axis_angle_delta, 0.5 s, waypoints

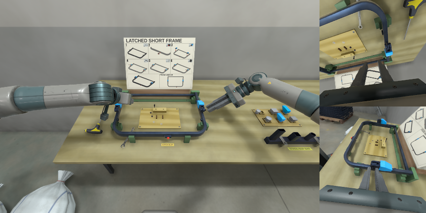R 658 -284 96, 0 72 -69, 100 0 0, 16. L 661 173 152, 66 -11 -74, 17 99 0, 38. Base. Head 0 45. Camera 138 -1 637, 70 0 -71, 0 -100 0

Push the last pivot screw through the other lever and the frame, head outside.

right position: 0.0 -1.3 4.4; rotation: -0.36 -0.26 0.90 0.1
left position: 7.8 -13.4 -6.2; rotation: -0.03 -0.17 -0.98 15.0; gripper: 2.6
base: 0.0 0.0 0.0
